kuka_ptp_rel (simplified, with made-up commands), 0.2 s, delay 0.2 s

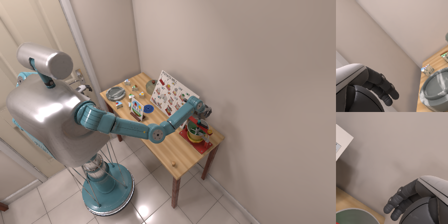R joints 42 45 -6 62 33 -68 12, 551 -579 256, -1 1 -100, 89 -46 -1, 31, tips 15 23 125, 24 70 126, 6 70 125. L joints -32 15 7 126 -6 -29 25, 361 329 160, 48 7 -88, -87 -13 -48, 41, tips 15 -19 125, 24 -75 125, 7 -75 126. Torso joints 452. Base. Camera -248 -805 1211, 56 35 -75, 53 -85 0

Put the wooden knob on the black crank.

R: PTP_REL {A1 -11.34, A2 2.94, A3 5.18, A4 13.46, A5 -1.06, A6 -0.98, A7 7.96}
R: GRIP(43.7)
L: GRIP(40.9)
